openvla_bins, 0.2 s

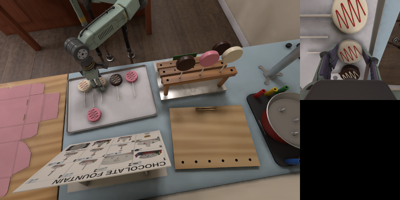R -270 -95 784, 4 40 92, -19 -90 40, 66. Base. Camera 694, -4 -40 -92

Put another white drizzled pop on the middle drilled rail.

128 122 114 124 126 122 133 128 128 128
